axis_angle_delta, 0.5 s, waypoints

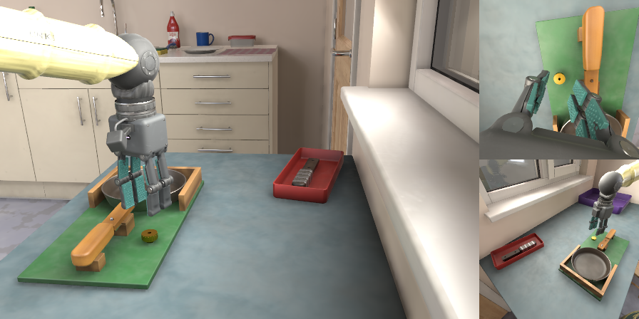R 648 -284 97, 0 0 -100, -78 63 0, 46. Camera 717 -999 409, 13 93 -33, 99 -14 -3

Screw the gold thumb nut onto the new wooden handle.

position: -0.1 0.1 -6.0; rotation: 0.10 -0.21 -0.97 0.2
